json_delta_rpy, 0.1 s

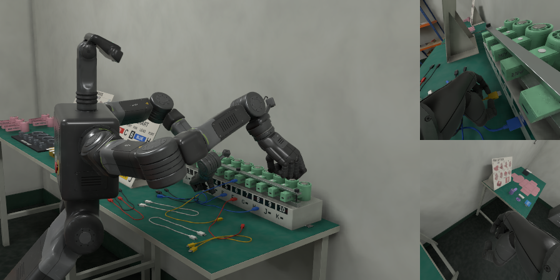R 473 -430 323, 14 25 -96, 65 -75 -10, 11, tips 17 29 107, 17 66 108, 6 43 74, -10 40 65, -21 39 60. L 510 294 28, 36 17 -92, 36 -93 -3, 4, tips 17 -33 106, 18 -60 108, 6 -45 63, -10 -43 56, -22 -42 51. Base. Camera -180 -1666 776, 32 91 -25, 94 -33 1

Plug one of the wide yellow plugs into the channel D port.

{"left": {"grip": 0.01, "middle": {"middle_x": 0.0, "middle_y": 0.0, "middle_z": 1.5}, "little": {"little_x": 0.0, "little_y": 1.1, "little_z": -0.1}}}
